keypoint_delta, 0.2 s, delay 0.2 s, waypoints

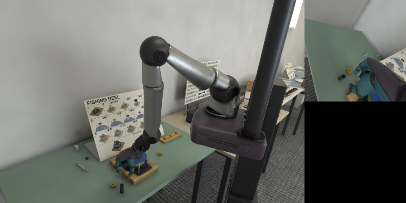R -89 636 751, 2 100 0, -98 2 22, 18, tips 15 23 124, 16 69 125, 6 44 74, -10 40 66, -21 39 59. Base. Camera 732, 2 35 94, 100 -6 0

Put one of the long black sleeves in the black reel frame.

R492528480501500501492499502t500500500i500501500m500499500r500500500l501499500 B500500500
